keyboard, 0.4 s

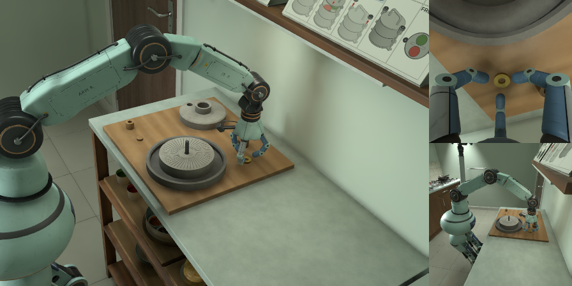R 152 916 1235, -1 100 0, 37 0 93, 43, tips 0 -30 133, 26 14 132, -26 15 133. Base. Camera 1803, 3 57 82, 100 -6 0

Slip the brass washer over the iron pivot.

> d5 f16 w6 x1
